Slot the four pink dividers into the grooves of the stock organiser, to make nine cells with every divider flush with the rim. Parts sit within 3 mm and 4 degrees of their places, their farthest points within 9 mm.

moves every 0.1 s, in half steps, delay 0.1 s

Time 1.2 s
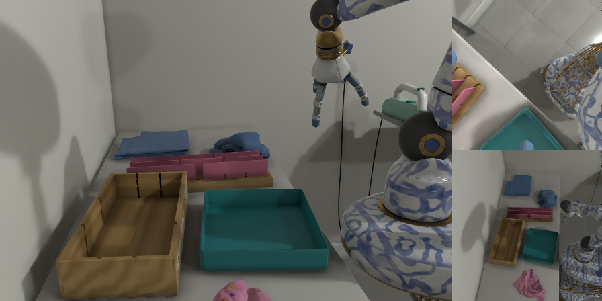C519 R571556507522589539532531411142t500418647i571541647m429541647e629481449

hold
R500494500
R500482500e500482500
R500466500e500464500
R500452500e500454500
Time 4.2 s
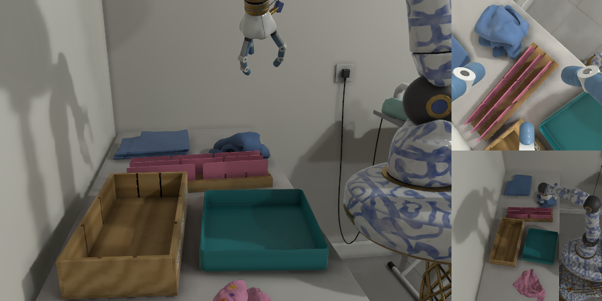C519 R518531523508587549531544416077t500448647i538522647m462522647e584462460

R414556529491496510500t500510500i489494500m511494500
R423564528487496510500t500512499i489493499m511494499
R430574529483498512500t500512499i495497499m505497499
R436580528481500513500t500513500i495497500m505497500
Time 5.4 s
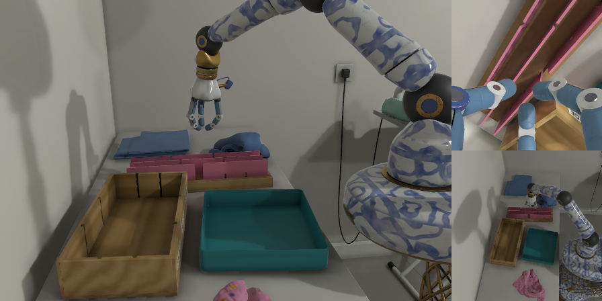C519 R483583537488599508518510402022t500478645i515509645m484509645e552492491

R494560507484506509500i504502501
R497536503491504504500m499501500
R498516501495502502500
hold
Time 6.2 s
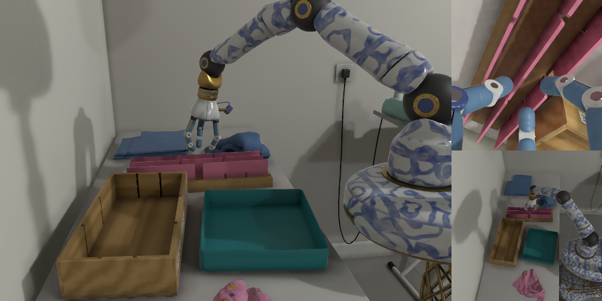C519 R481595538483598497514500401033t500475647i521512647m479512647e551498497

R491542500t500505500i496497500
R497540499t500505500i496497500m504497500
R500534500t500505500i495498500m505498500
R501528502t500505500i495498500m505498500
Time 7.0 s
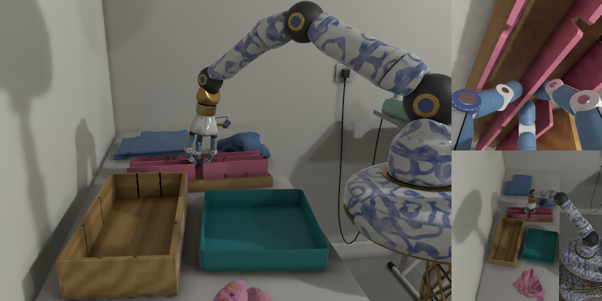C519 R479606538483599497514500401010t500487647i511507647m489507647e548505500

Rt500500499i495497500m505497500
Rt500499499i494496499m500499499
Rt500509496i491494494m509494494
Rt500522488i479486482m522487483
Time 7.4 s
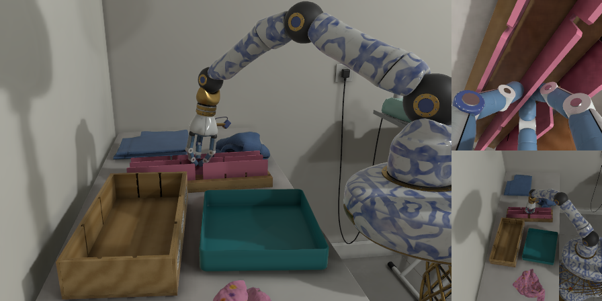C519 R479606538483598497514500401005t500487647i507505648m492505647e548505500

Rt500531480i468480467m533481469
Rt500531478i466479464m534479466
R500496500i467479465
R500486500t500530478
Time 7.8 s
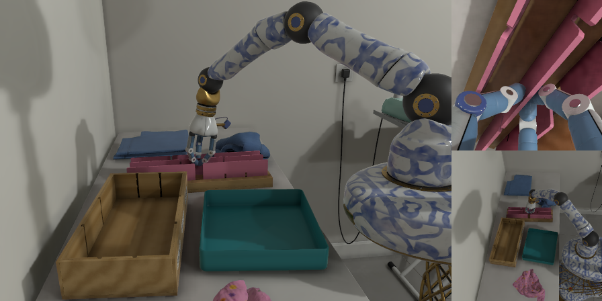C519 R479606538483599497514500401000t500491646i505505646m495505645e549505500

R500468500
R502440499
R500416496500502500500
R495402483500512500500
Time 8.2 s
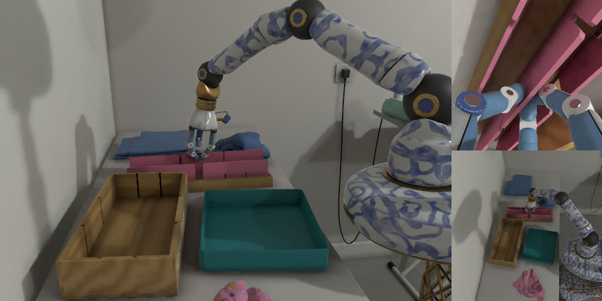C519 R479598538483598497513500401000t500491646i505505646m495505645e551499498

R488402464500522500500
R484420448500532500500
R482442438500536500500
R480462435500538500500
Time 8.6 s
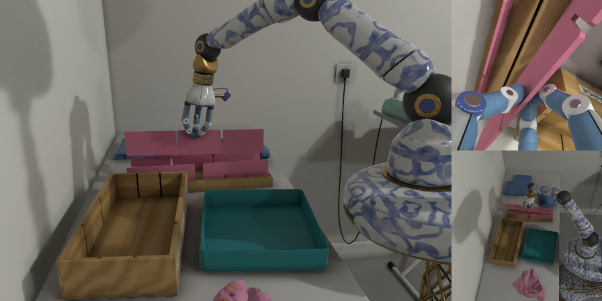C519 R477580530482598501496500400000t500491646i505505646m495505645e553489487

R479472433500540500500
R480478435500540500500
R480484435500540500500
R480490435500538500500
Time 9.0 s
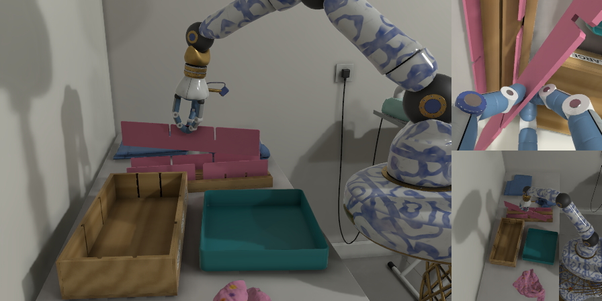C519 R472574515484598507464501407000t500491646i505505646m495505645e551484476

R477492434498538501500e485496446
R478494435498538501500
R480496435500540500500
R480498435500540500500
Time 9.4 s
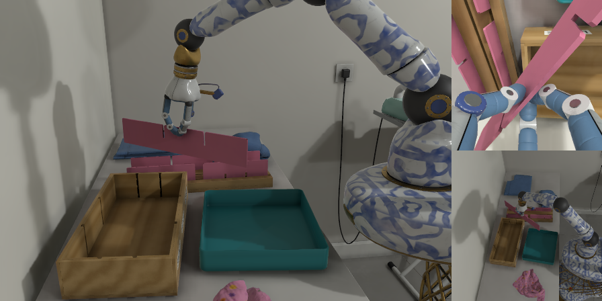C519 R469573503486598510443500418000t500491646i505505646m495505645e548484465

R480498435500540500500
R477500434500540500500
R480502435500538500500
R480504435500538500500
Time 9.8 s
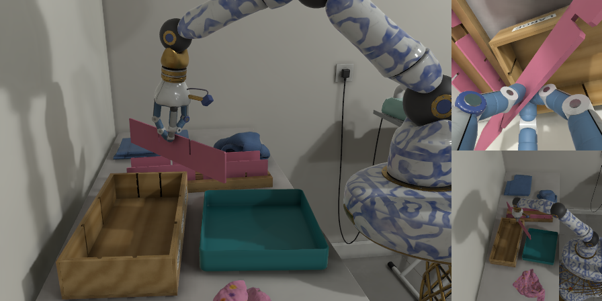C519 R464573489490598514422501438000t500491646i505505646m495505645e545486456

R480506435500540500500
R478506435500540500500
R478508435498538501500
R480512435498538501500
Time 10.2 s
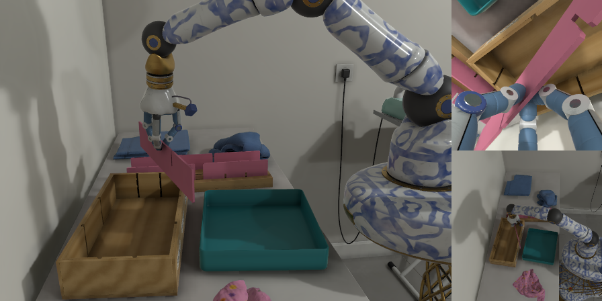C519 R460574474495598517406501466000t500491646i505505646m495505645e540491447

R481518436500538500500
R480526441500538500500
R483534446500532500500
R489534465500522500500
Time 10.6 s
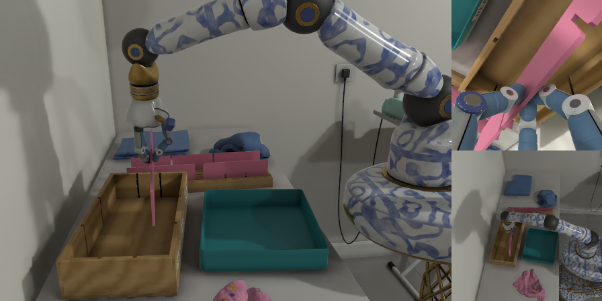C519 R457579463499598518401501489000t500491646i505505646m495505645e535500441

R495528483
R498516496499504503500
hold
hold
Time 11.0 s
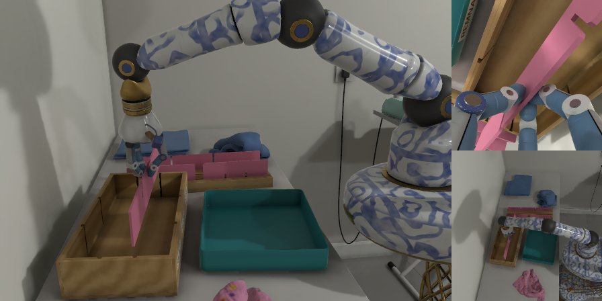C519 R455584459500598518400501497000t500491646i505505646m495505645e534502440

hold
R500500500
R502504499
R501508497499498498500
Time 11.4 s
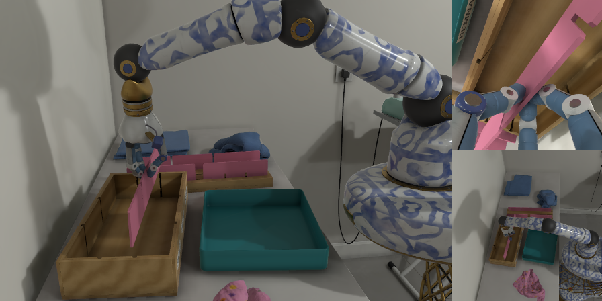C519 R455584459500598518400500497000t500491646i505505646m495505645e534502440

R501510497
R501510497
R503510497
R503512497
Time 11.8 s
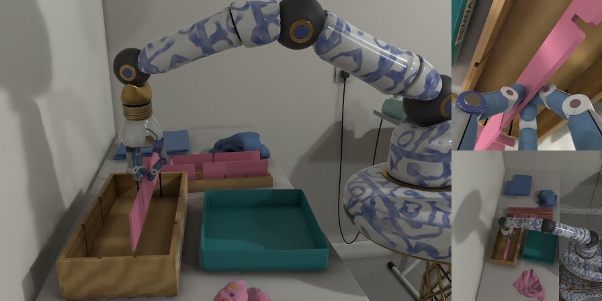C519 R456586458501598517400501496000t500491646i505505646m495505645e534503440

R501512497
R500510500
R500510500
R500510500
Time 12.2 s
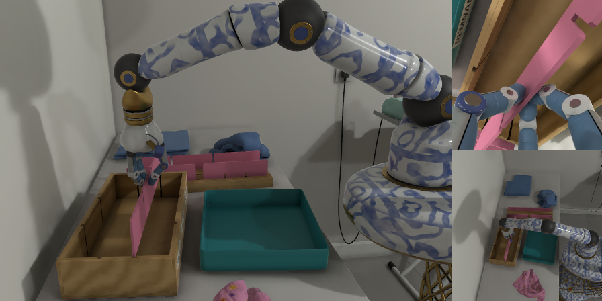C519 R456589458501598517400501496000t500491646i505505646m495505645e533504439

R500512500
R500512500
R500512500
hold
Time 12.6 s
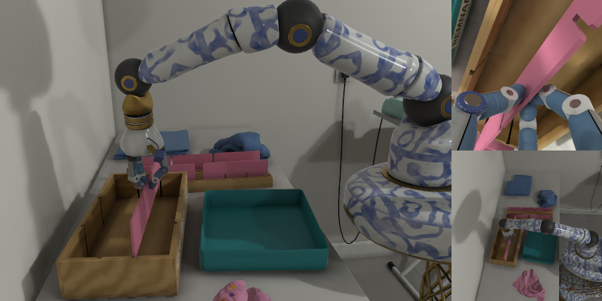C519 R456591458501598517400501496000t500491646i504505646m495505645e533505439

hold
hold
R499504503
R500508504
R500512504
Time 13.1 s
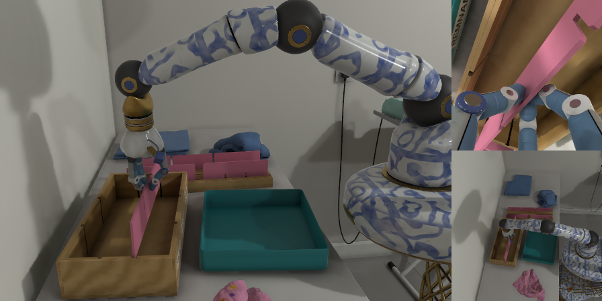C519 R456592459501599517400501496000t500491646i504505646m495505645e532505440

R500514500
R501518497
R500522496
R498528496
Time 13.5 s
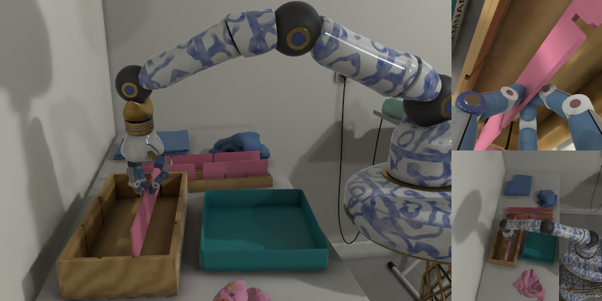C519 R456595458501598517400501496000t500491646i505505646m495505645e532507439

R499532498
R501534502
R501534502
R500532500
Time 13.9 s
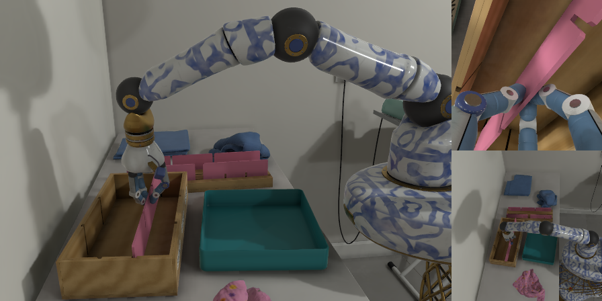C519 R456601458501598517400501496000t500491646i505505646m495505645e530510439

R500528500
R500522500
R498516501
hold
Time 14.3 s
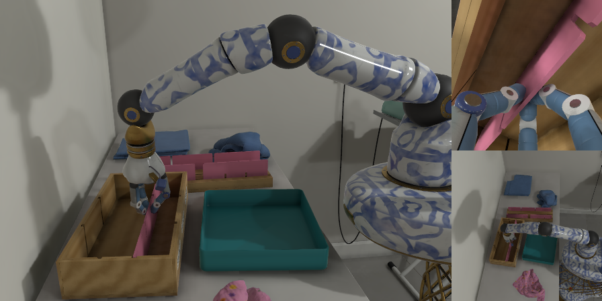C519 R456607458501598517400501496000t500491646i505505646m495505645e530512439

R500504500
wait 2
Rt500516491i481488486m519488486
R500502500t500499500i499500500m501500500
Ri501500500m499500500
R498502501t500499500i501500500m499501500
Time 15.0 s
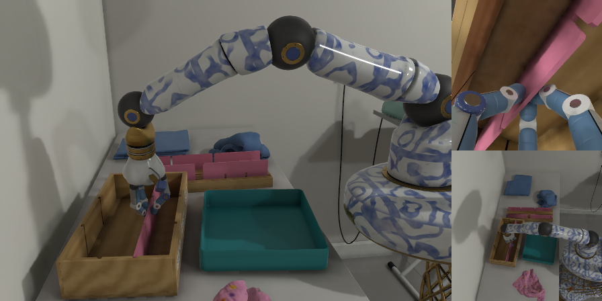C519 R456607458501598517400501496003t500489646i506506647m493506646e530512439

Rt500499499i501500499m499500499
Rt500498499i502501499m499501499
R498498501t500491500i509504500m492504500
R498492501t500485500i513506500m488506501
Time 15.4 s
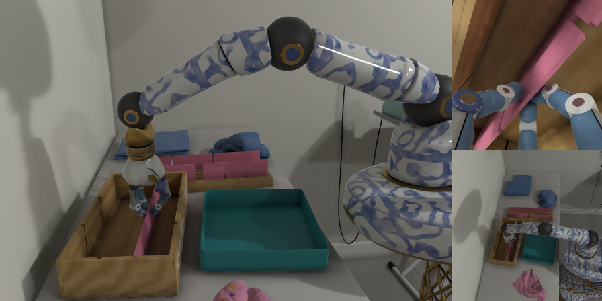C519 R456607458501598517400501496007t500487646i508507646m492507645e529513439

R500482500t500488500m488505501
R501466502t500495501i508503501
R504442514500506504500
R508424529498512510500e526444504
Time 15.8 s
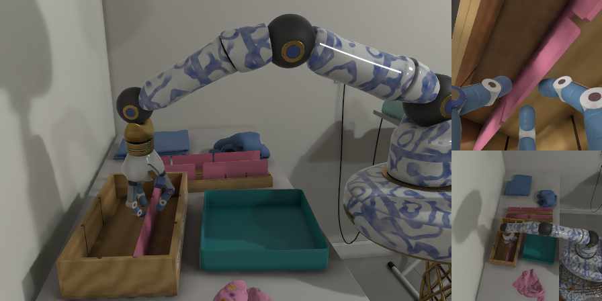C519 R455602458500599517400501497032t500474647i520512646m480512646e531508439

R515426550494520516500t500501500
R517442564492526521500
R521458572491530524500
R521470572490532522500
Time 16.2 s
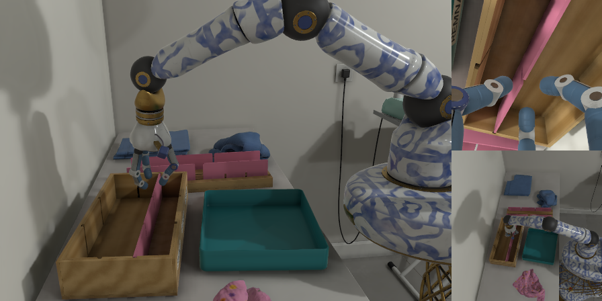C519 R458588469490599514401488512033t500475647i521512647m479512646e539494444

R521478572488530523500
R519484573488530523500
R521488574486530522500
R521492572486530522500
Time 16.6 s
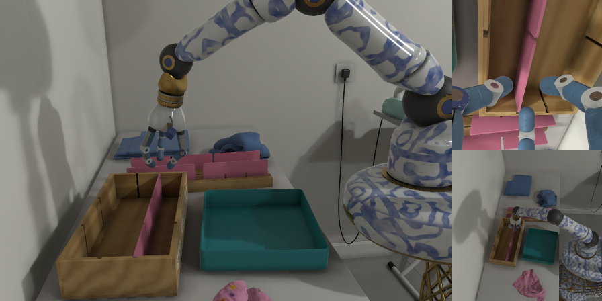C519 R462584484476597509410475536033t500475647i521512647m479512646e545486453

R521494572486528522500
R521494572483528521500
R521498572481528521500
R521500572480528520500
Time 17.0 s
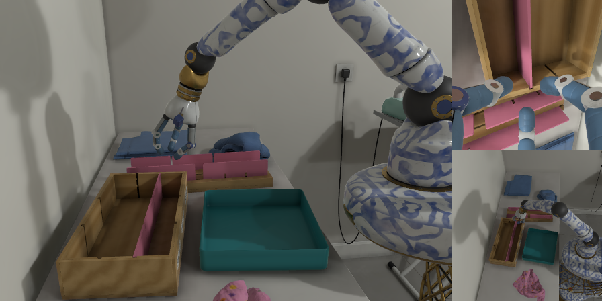C519 R465583499463593504424468557033t500475647i521512647m479512646e550482464

R521502572480528520500
R521502572478528520500
R521504572478526519500
R521504572478526519500e522508565
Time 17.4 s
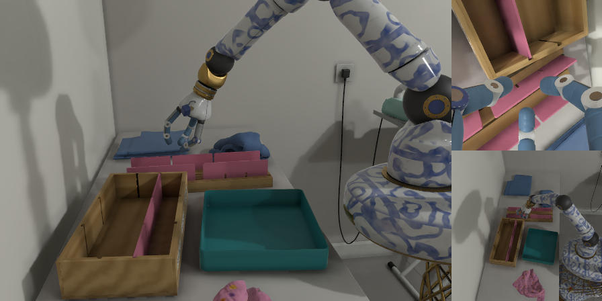C519 R469583514450587499443468576033t500475647i521512647m479512646e555481478

R521506572476524519500e522512565
R520508570476524519500
R521512572473524518500
R520514570473524518500
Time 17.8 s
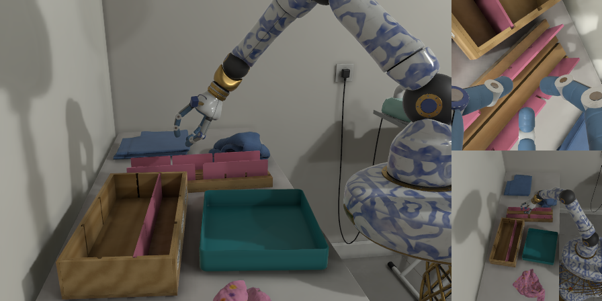C519 R473584529439579495462476589033t500475647i521512647m479512646e560485492

R520518570473522518500
R520524570472520517500
R518534566472518517500
R517544558476518515500
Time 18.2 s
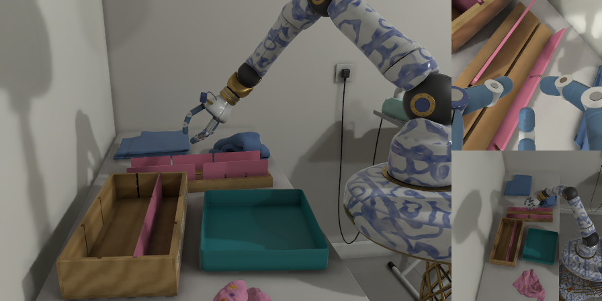C519 R477589545427568489480494598033t500475647i521512647m479512646e563494505

R510542537484512509500
R505532517
R502518504498502501500
hold
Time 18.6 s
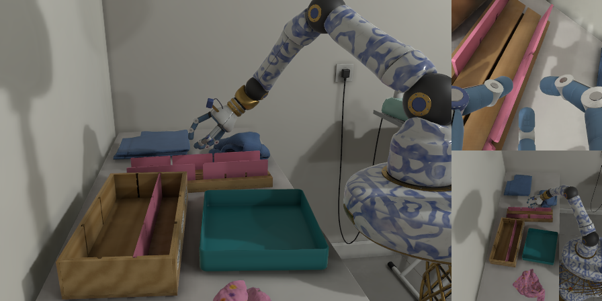C519 R478596550424564489486501599033t500475647i521512647m479512646e564500511

hold
hold
hold
R498510501t500504500i497498500m502499501
R498522501t500506500i495497500m504498501
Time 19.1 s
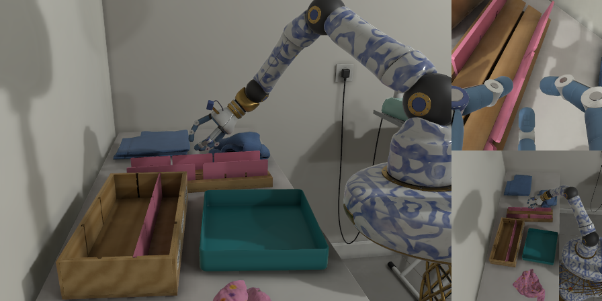C519 R478596550424564489486501599033t500475647i521512647m479512646e564501512

R498534501499500503500m504498500
R500540500t500506500i495497500m505497500
R500536500500500500500t500506500i495497500m505497500
R502528499t500506500i495497500m505497500
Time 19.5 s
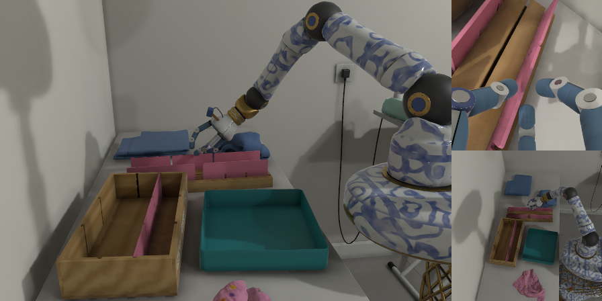C519 R478603550423563488486501599020t500483647i515509647m484510647e563506514

R501518497t500506500i495497500m505497500
Rt500506500i495497500m505497500
R499502498t500506500i495497500m505497500
Rt500500499i499499499m506497499
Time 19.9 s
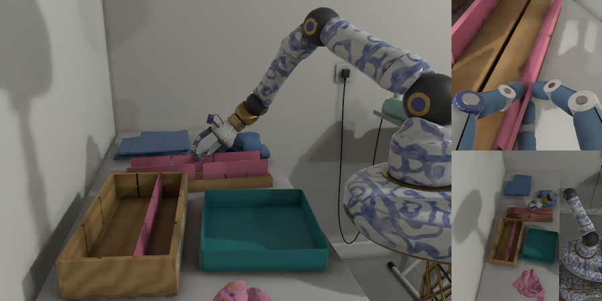C519 R478607550424564489486501599009t500489648i511507648m489507648e563508515

Rm506496499
R500500500t500502499i497498499
Rt500516493i483489490m515490490
Rt500527484i470482476m527483475
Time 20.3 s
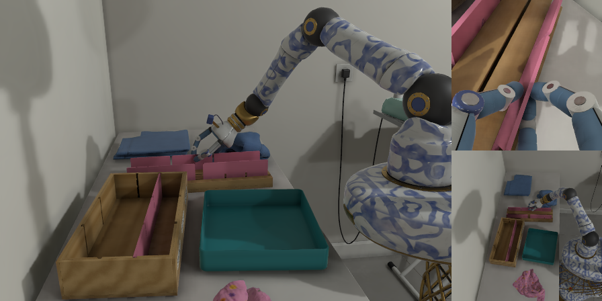C519 R478607550424564489486501599005t500488647i509506647m493505648e563508515

Rt500534475i464478463m535478462
Rt500533476i466479465m533479464
R500496500i466479465
R500484500
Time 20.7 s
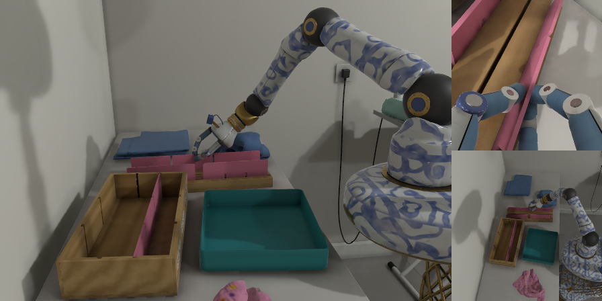C519 R478607550424564489486501599000t500491646i505505646m496505646e563508515

R500468500
R500442500
R500418496500498500500
R498406475500492500500
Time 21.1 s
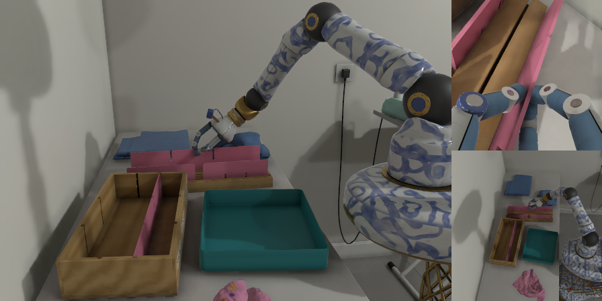C519 R478596550424564488486501599000t500491646i505505646m496505646e564500511

R491406449500486500500
R485424426500482500500t500531477
R482442410500478500500
R481460397498474501500
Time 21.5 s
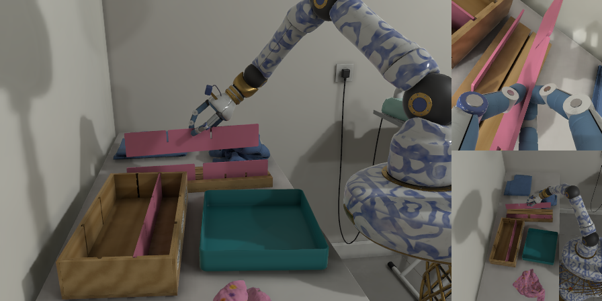C519 R475579535426564480474501597000t500491646i505505646m496505646e566488502

R481470393498470501500
R480480391500470500500
R478484391500472500500
R478488391499472498500
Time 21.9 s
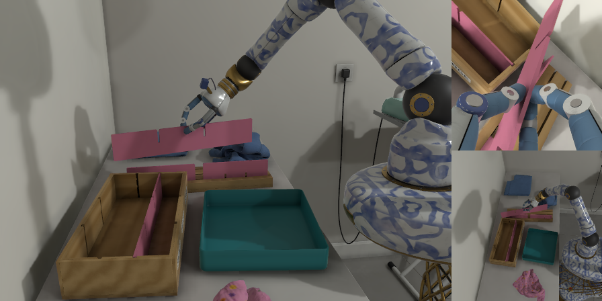C519 R472575515430564467457500590000t500491646i505505646m496505646e565483495

R480492391499470498500
R479496389498470501500
R479498389498470501500
R478498391500472500500
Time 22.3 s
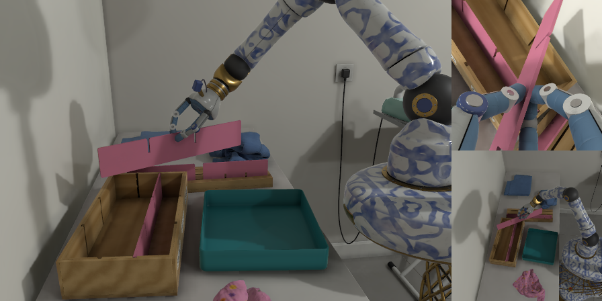C519 R468574491439564453439501579000t500491646i505505646m496505646e561482489

R478498391500472500500
R479498387500472500500
R479500389500472500500
R479500389500472500500
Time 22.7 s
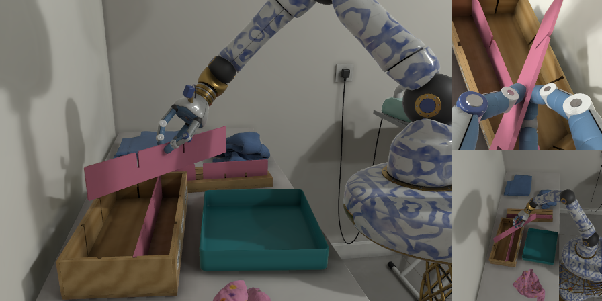C519 R464573468450564442425501566000t500491646i505505646m496505646e556483483

R478500391500472500500
R478498390500472500500
R479498389498472501500
R479500389498472501500
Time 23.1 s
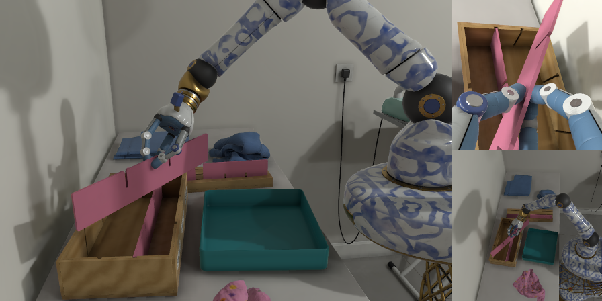C519 R460573444463564433413501549000t500491646i505505646m496505646e549487476

R480502391500472500500
R478502390500472500500
R478502390500472500500
R478506390500472500500
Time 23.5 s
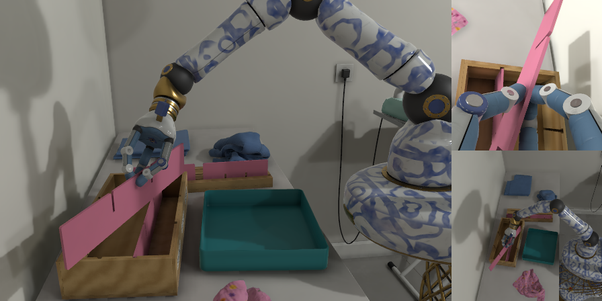C519 R456574418480564426404501527000t500491646i505505646m496505646e540494467

R479508387498472501500
R479512387498472501500
R480516391498474501500
R482524399500476500500
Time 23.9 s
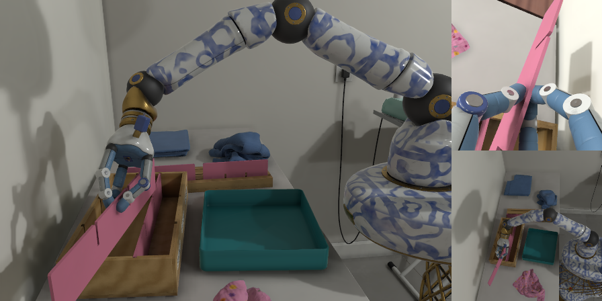C519 R453576397494564423400501509000t500491646i505505646m496505646e530508455

R484530415500480500500
R488532444499486503500
R493526475
R497514493
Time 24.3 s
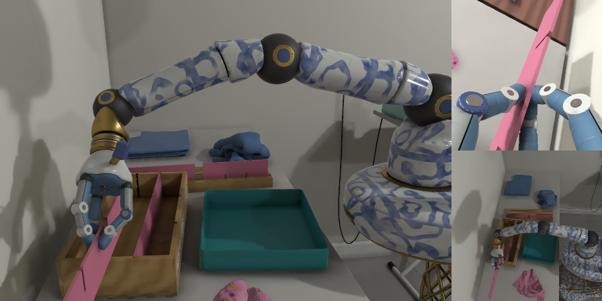C519 R450583382504564423400501496000t500491646i505505646m496505646e525523446

hold
hold
R501498502500500500500
R501498502
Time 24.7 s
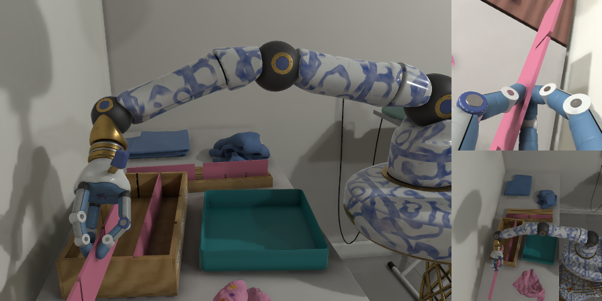C519 R450584382504564423400501496000t500491646i505505646m496505646e525524446

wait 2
B501494500
B501484500
B502472500
B504462499
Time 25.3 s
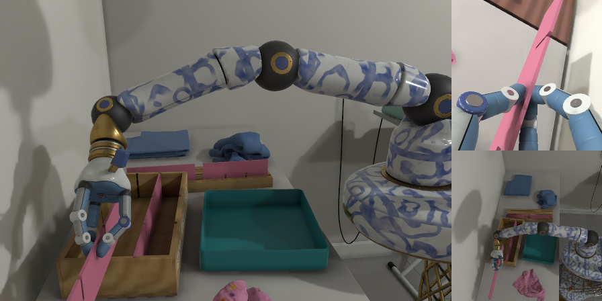C519 R450584386504564423400501496000t500491646i505505646m496505646e524524452

B505453499
B505446500
B505440500
B506436499
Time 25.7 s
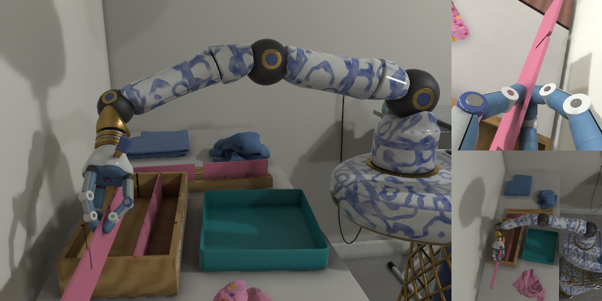C519 R447584406503564423400501496000t500491646i505505646m496505646e522524474

B507434499
B507434499
B506437500
B505443500
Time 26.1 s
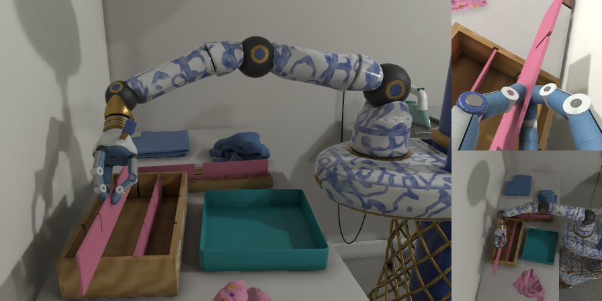C519 R443584434503564423400501496000t500491646i505505646m496505646e518524502

B504450499
B504457499
B503467500
B502478500
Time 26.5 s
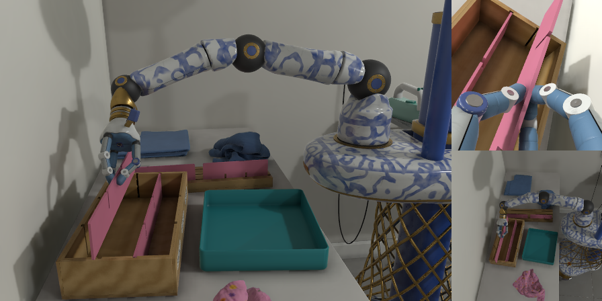C519 R440584455503564423400501497000t500491646i505505646m496505646e515524520

B501490500
hold
hold
R500500500
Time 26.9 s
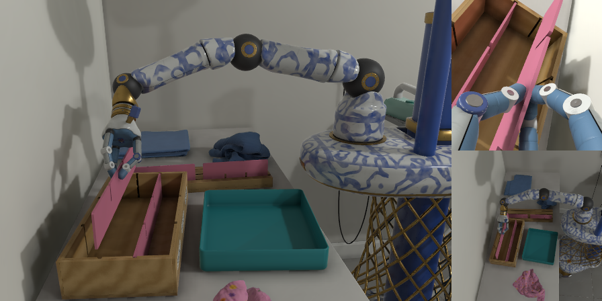C519 R440584458503564423400501496000t500491646i505505646m496505646e515524523

R501504502
R502510499499500498500
R504512498
R504510498501500497500
